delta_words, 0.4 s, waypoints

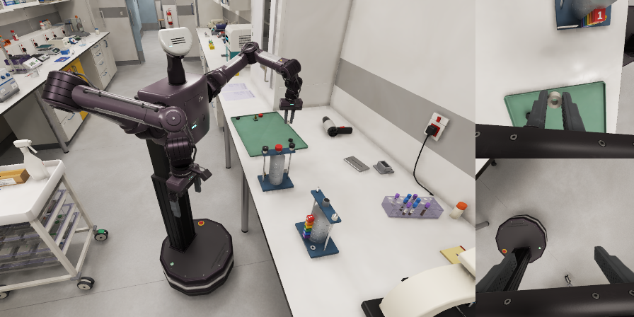R -169 586 569, 0 100 0, -41 0 -91, 110. L 267 618 1182, -1 100 0, -100 -1 0, 19. Base. Camera 901, -1 59 81, 100 1 0

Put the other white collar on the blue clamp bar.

R left 2 down 1 near 2 tipaway 0 L left 2 up 1 near 2 cw 1 close 6 B564404396
